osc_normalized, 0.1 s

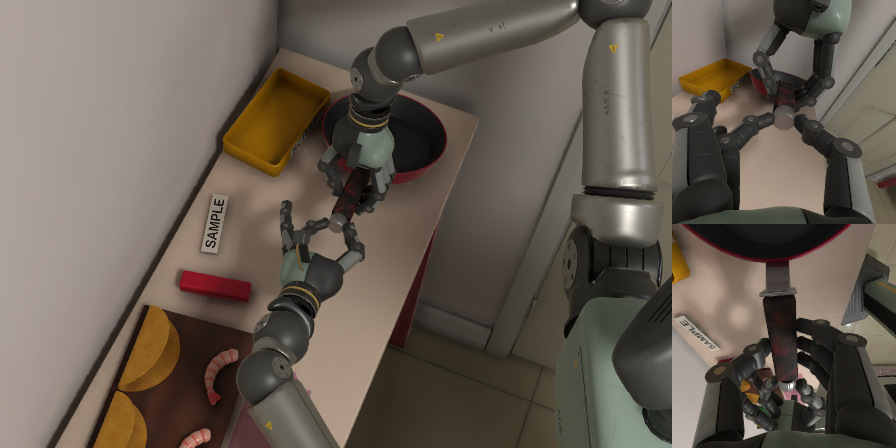R 393 -482 983, 8 21 -97, -95 32 0, 24, tips 0 -22 145, 23 20 146, 0 20 146, -23 21 146. L 418 -408 992, -30 -92 -24, -95 26 19, 21, tips 0 20 144, 23 -77 145, 0 -18 146, -23 -78 145. Base. Camera 487 479 2426, -4 -53 -85, -100 -3 7

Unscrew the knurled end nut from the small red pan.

[0.000, 0.000, 0.000, 0.000, 0.000, 0.000, 0.85, 0.000, 0.000, 0.000, 0.000, 0.000, 0.000, 0.000, 0.000, 0.000, 0.000, 0.000, 0.000, 0.003, 0.000, 0.001, 0.075, 0.213, 0.050, 0.91, 0.000, 0.000, 0.000, 0.000, 0.000, 0.000, 0.000, 0.000, 0.000, 0.000, 0.000, 0.000, 0.000, 0.000, 0.000]
